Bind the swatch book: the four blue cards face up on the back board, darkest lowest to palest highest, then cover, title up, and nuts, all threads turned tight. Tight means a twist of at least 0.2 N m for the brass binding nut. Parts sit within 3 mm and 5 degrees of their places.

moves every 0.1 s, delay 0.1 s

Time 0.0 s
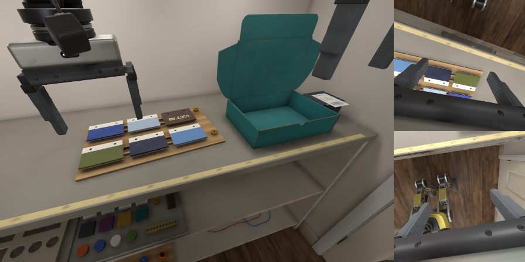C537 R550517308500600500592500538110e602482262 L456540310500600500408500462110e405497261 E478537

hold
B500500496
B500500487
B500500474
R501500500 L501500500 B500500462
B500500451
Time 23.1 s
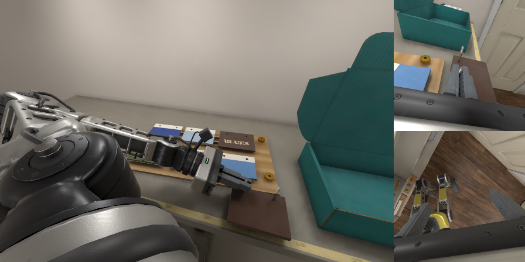C534 R585518192500600500555500416110e550483133 L529582314593526474473500404005e412540324 E557534

L501512501
L501510502
L500505501
hold
hold
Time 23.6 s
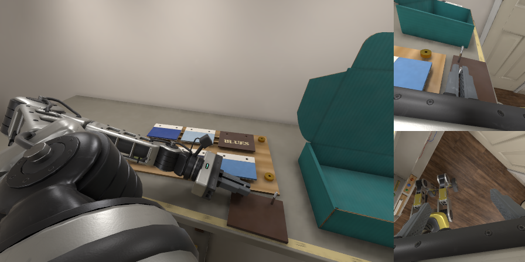C534 R585518192500600500555500416110e550483133 L529587315593526474473500404005e413543325 E557534

L500501500500500500525
hold
hold
hold
L500492500
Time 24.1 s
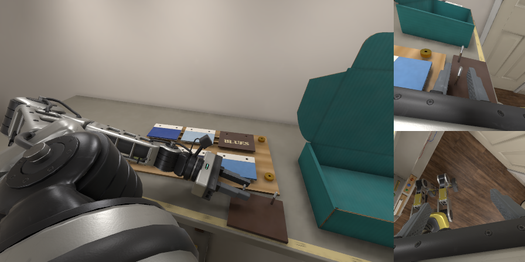C534 R585518192500600500555500416110e550483133 L529587315593526474473500404030e413543325 E557534

L500479500
L498467502500500500540
L496459505500500500540
L492467508501499505540
L488485511503499513540e496466492
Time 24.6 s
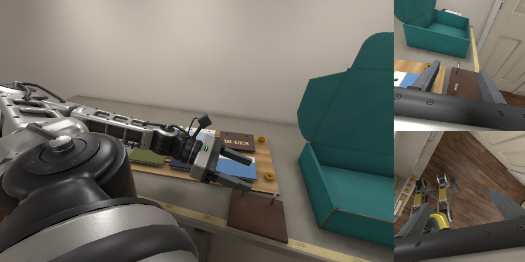C534 R585518192500600500555500416110e550483133 L528572316593527474473500404083e410535322 E557534

L487498514505499519500e501466496
L486502516505499521500e504469498
L483504518505499523500e505475499
L473506526507499531500e507479501
L463508536510498540500e513480508
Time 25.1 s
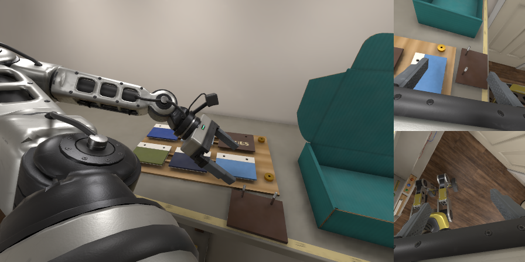C534 R585518192500600500555500416110e550483133 L519572325575563479474499403110e410518320 E557534

L458507541511497544500
L459506540511497544500
L463511535510498539500
L471517527508499530500
L483522515504499517500
